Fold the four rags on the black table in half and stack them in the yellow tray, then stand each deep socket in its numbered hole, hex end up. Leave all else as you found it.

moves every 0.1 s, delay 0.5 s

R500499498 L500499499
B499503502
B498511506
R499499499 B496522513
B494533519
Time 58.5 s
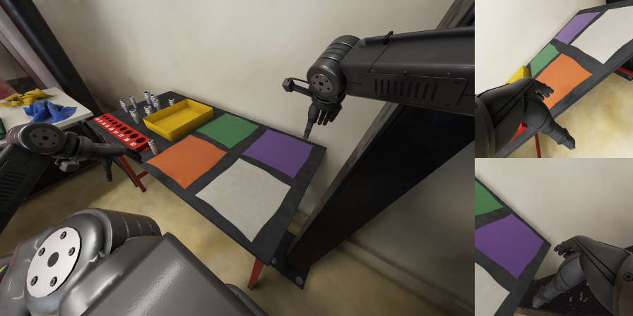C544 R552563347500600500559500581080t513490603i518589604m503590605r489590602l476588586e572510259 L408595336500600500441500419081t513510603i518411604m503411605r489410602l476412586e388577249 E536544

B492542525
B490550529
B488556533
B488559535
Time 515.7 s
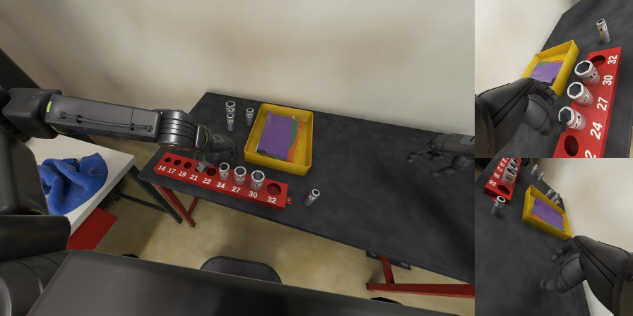C552 R615581307511599508439500579025t512513605i513566605m505537562r492534556l482533550e627549214 L489598325500600503421502439039t512487604i520435605m505435605r491466555l482467550e398537300 E508552

L512500540500491499500e523499514
L512500540500490499500
L512499540500490500500
L512499540501490500500
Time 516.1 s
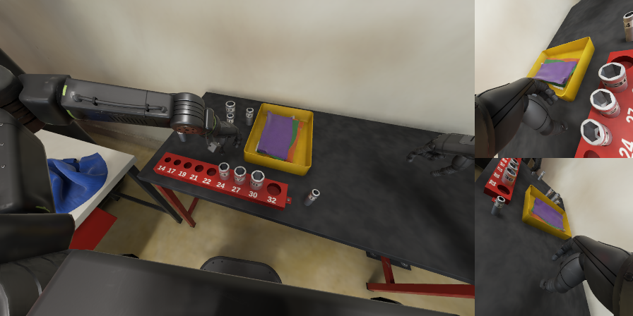C552 R615581307511599508439500579025t512513605i513566605m505537562r492534556l482533550e627549214 L493595336499600503426501433040t512487604i520434605m505435605r491466555l482467550e404534304 E508552

L512499540501490500500i500499500
L511500540501490500500
L511500539500490499500t500501500
L512500539500490499500e531504511
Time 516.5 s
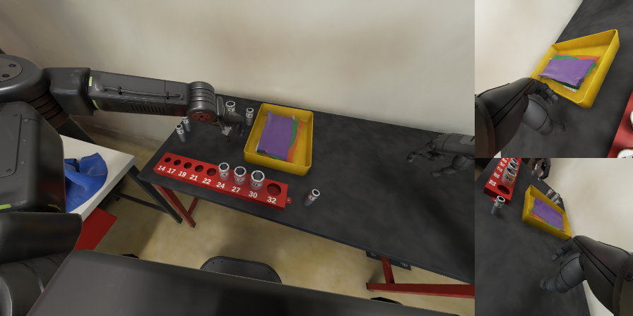C552 R615581307511599508439500579025t512513605i513566605m505537562r492534556l482533550e627549214 L497596349499600501433501426041t512487604i520434605m505434605r491466555l482467550e411534308 E508552

L512500539500491499500m500499500e532504510
L512499540501491500500
L512499540501491500500
L512499540501490500500
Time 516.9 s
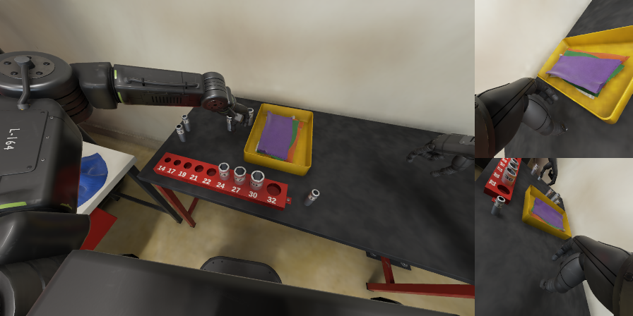C552 R615581307511599508439500579025t512513605i513566605m505537562r492534556l482533550e627549214 L501596362499600501441500419041t512487604i520434605m505434605r491466555l482467550e419535312 E508552

L511500540500490500500
L511501538501491500500
L510502536501493500500
L509505533501495500500
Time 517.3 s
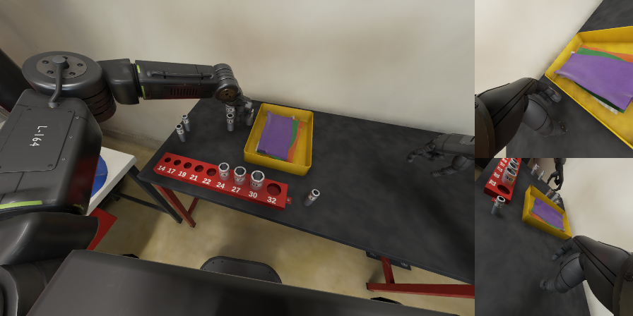C552 R615581307511599508439500579025t512513605i513566605m505537562r492534556l482533550e627549213 L505596374499600500449500414042t512488604i520433605m505433605r491466555l482467550e429536316 E508552

L508507529
L506507523
L505506517
L502504510
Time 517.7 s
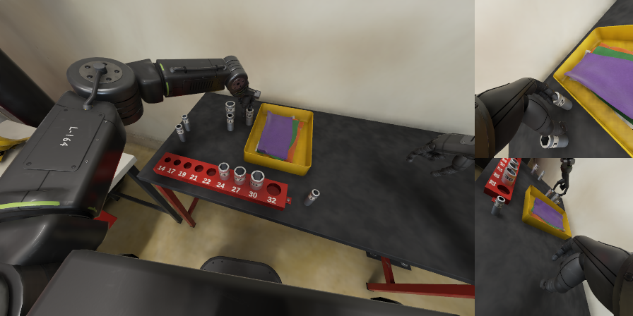C552 R615581307511599508439500579025t512513605i513566605m505537562r492534556l482533550e627549213 L508595387499600499458499409043t512488604i520433605m505433605r491466555l482467550e441540318 E508552

hold
hold
hold
L499499499
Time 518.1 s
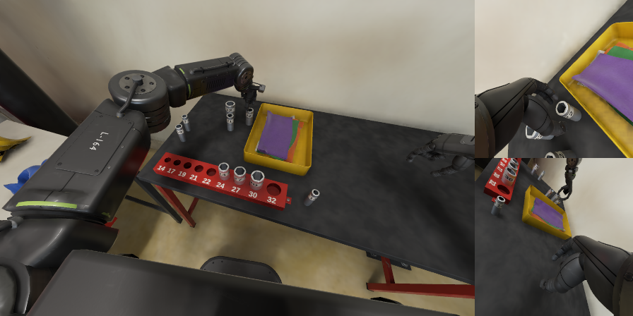C552 R615581307511599508439500579025t512513605i513566605m505537562r492534556l482533550e627549213 L511597396499600499462499408043t512488604i520433605m505433605r491466555l482467550e453545319 E508552

hold
hold
L499502499
L499505499
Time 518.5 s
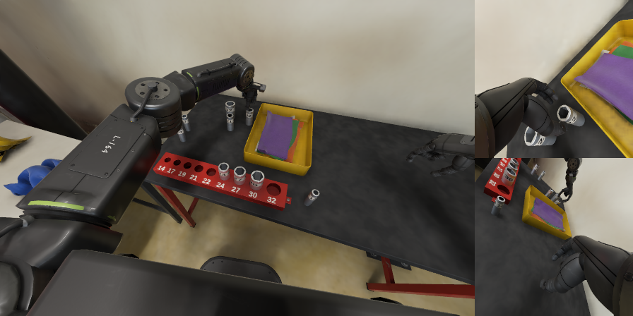C552 R615581307511599508439500579025t512513605i513566605m505537562r492534556l482533550e627549213 L512598399499600500462499407043t512488604i520433605m505433605r491466555l482467550e457548318 E508552

L500509499500500499500
L500512498
L500516498
L500519498
L499519498
L499517498
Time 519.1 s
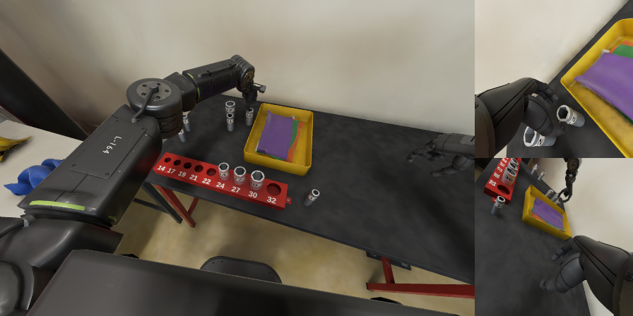C552 R615581307511599508439500579025t512513605i513566605m505537562r492534556l482533550e627549213 L512599400499600500462500407043t512488604i520433605m505433605r491466555l482467550e458548318 E508552

L499514498
L500510499
hold
L499503499500500499500
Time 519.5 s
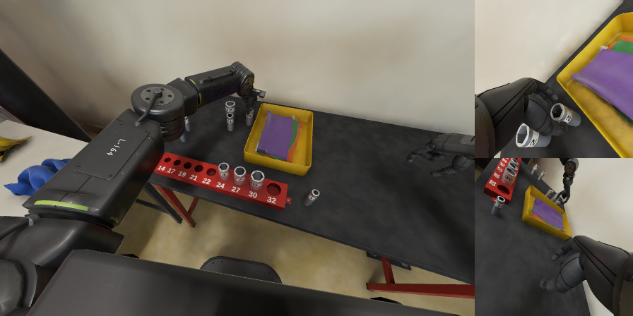C552 R615581307511599508439500579025t512513605i513566605m505537562r492534556l482533550e627549213 L513604399500600500462500407043t512488604i520433605m505433605r491466555l482467550e458551318 E508552

L499500498
hold
hold
hold
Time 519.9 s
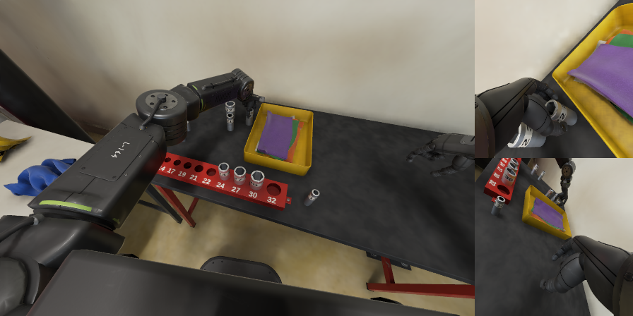C552 R615581307511599508439500579025t512513605i513566605m505537562r492534556l482533550e627549213 L513609399500600500462500407043t512488604i520433605m505433605r491466555l482467550e459554318 E508552

L498499499t500497500i500502500m500503500
Lt501495500
Lt501483497i499508499m500508498r500500498l500500499
L498500499t500496500i500504500m500504500r500501500l500500501
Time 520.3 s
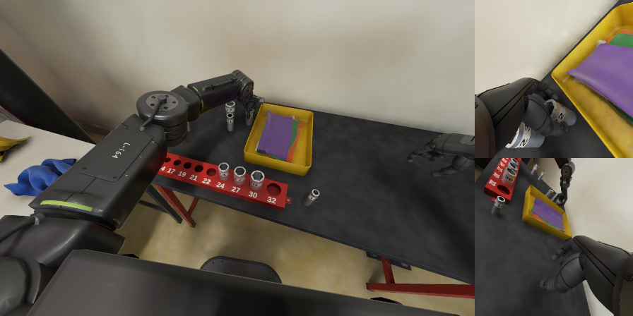C552 R615581307511599508439500579025t512513605i513566605m505537562r492534556l482533550e627549213 L513609399501600500462500407043t512488604i520433605m505433605r491466555l482467550e459554318 E508552

Lt500492499i500505500m500505499r500500499l500499500
Lt501482495i500509498m500511497r500500498l500499498
Lt503469487i499515496m499516494
Li498514496m499516494r500500498
Lt503469486i498515496m499519493r500500498l501500498
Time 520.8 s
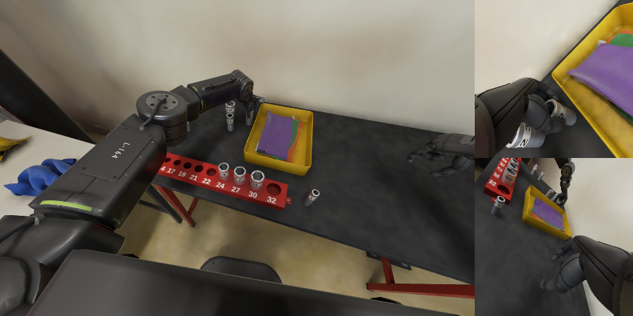C552 R615581307511599508439500579025t512513605i513566605m505537562r492534556l482533550e627549213 L513609399501600500462500407029t513479603i519438605m505438605r491466555l482467549e459554318 E508552

Lt502473489i498514497m500518494r500500498
Lt501480493i499510498m501515496r500500498l501500498
Lr500500498l500500498
Lr500500498
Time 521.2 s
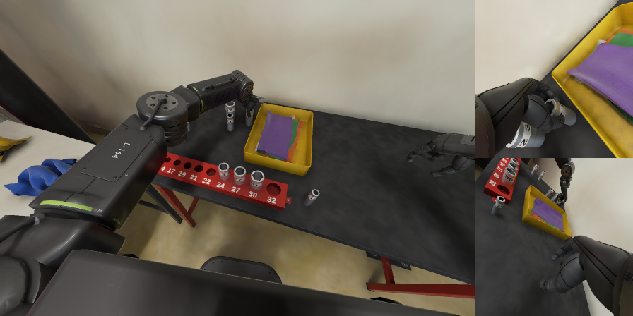C552 R615581307511599508439500579025t512513605i513566605m505537562r492534556l482533550e627549213 L513609399501600500462500407024t513477603i520442604m505439605r491466553l482466548e459554318 E508552

Lt501478492r500499498l500500498
hold
hold
L498495498
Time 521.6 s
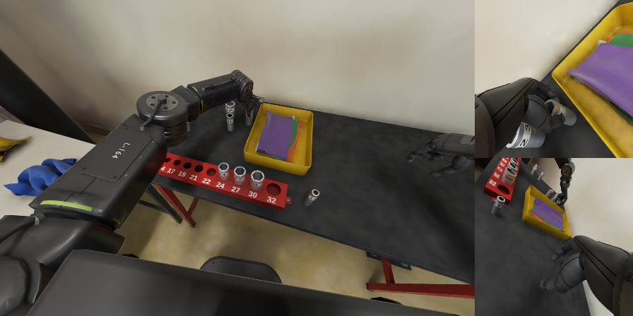C552 R615581307511599508439500579025t512513605i513566605m505537562r492534556l482533550e627549213 L513609400501600500462500407023t514476604i520443605m504439605r492466551l482466546e459554318 E508552

L498490498r500499499l500499499e501491501
L498482499e501488501
L499475498t502476491i498510497m500515494
L499468498t502473489i498512496m499517493r500499499l500499500
L499462497t503470487i498513496m499519492
L498459495t503469486i498514496
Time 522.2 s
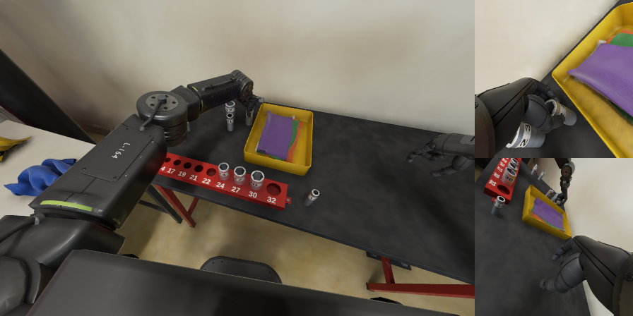C552 R615581307511599508439500579025t512513605i513566605m505537562r492534556l482533550e627549213 L513609399501600500462500407023t514477604i520443605m505439605r492465548l482466544e459554318 E508552

L496459492m500519492
L493461487
L490464483
L488472477500502500500e469476498
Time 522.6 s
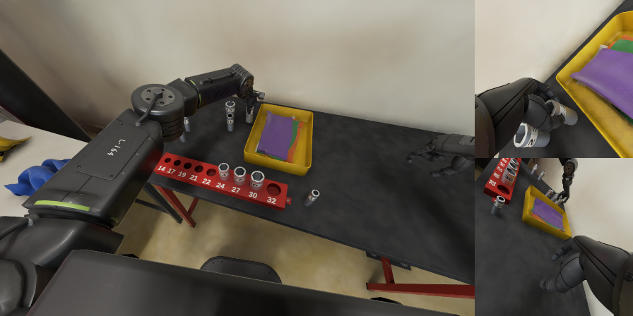C552 R615581307511599508439500579025t512513605i513566605m505537562r492534556l482533550e627549213 L513604399500600500462500407023t513477604i520443605m505439605r492464547l482465543e458550318 E508552

L486480473500504500500e465479497
L484489469500506500500e461482495
L482494465500507500500
L481497464499508500500
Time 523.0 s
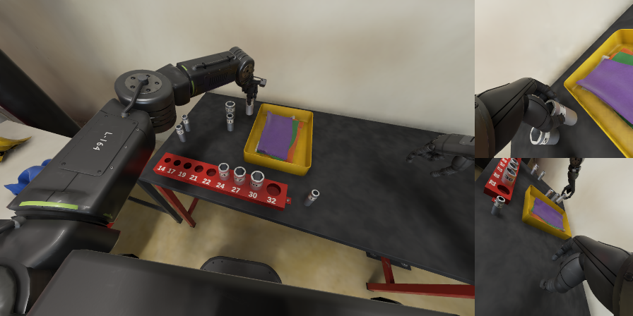C552 R615581307511599508439500579025t512513605i513566605m505537562r492534556l482533550e627549213 L512592398501600500462500407022t513476604i520444605m504439605r492464547l482465543e454543318 E508552

L480499462499508500500
L480499463499508500500
L480499462499508500500
L481499463499508500500e466494488
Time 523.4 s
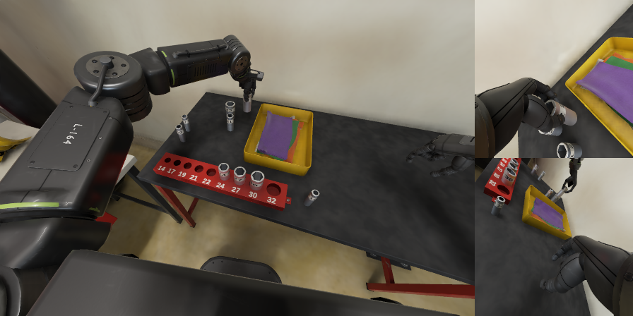C552 R615581307511599508439500579025t512513605i513566605m505537562r492534556l482533550e627549213 L508585391500600501459501409022t514476604i520444605m504439605r492464547l482465543e443536318 E508552

L481499463499508500500
L481500463499508500500
L481499462499508500500
L481499462499508500500
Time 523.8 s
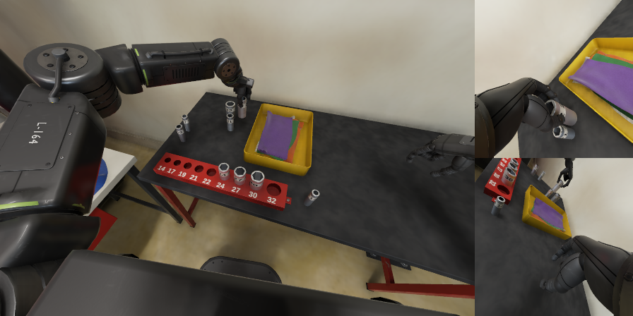C552 R615581307511599508439500579025t512513605i513566605m505537562r492534556l482533550e627549213 L503584380500600501452501412022t514476604i520444605m504439605r492464547l482465543e430533315 E508552

L481499463499508500500
L481499463499508500500
L481499463499508500500e472500483
L481499463500508500500e473500482
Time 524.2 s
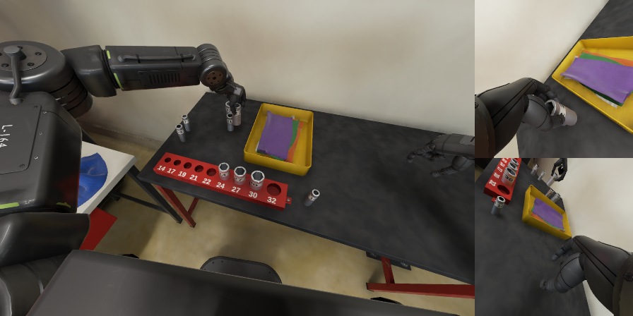C552 R615581307511599508439500579025t512513605i513566605m505537562r492534556l482533550e627549213 L497584368500600501445501417022t514476604i520444605m504439605r492464547l482465543e419531311 E508552

L481500463500508500500e473501481
L481500463499508501500t502469486i497514495m501520491e474503481
L481500463499508501500e474504480
L481499463499508501500e474505479
